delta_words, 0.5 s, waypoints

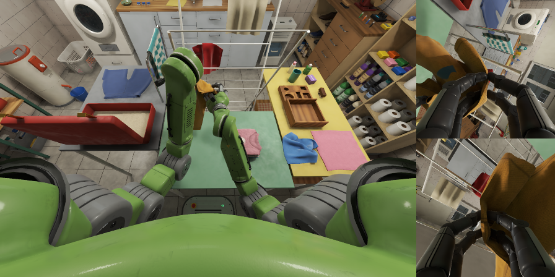R 28 465 499, -11 25 96, -80 54 -24, 0, tips 19 -8 145, 18 7 144, -18 8 144, -18 -8 144. L -107 351 486, -20 56 80, -40 -80 46, 0, tips 19 9 145, 18 -6 143, -18 -7 144, -18 7 144. Base. Head 0 62. Camera 1600, 0 88 47, 100 0 0

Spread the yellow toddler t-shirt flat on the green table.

R right 3 up 22 near 11 tipnear 4 ccw 3 tipright 13t500521489i500471482m500471482r500529482 L left 21 down 5 near 9 tipnear 1 cw 6 tipleft 3t500480489i500528482m500528482r500471481 B500500500
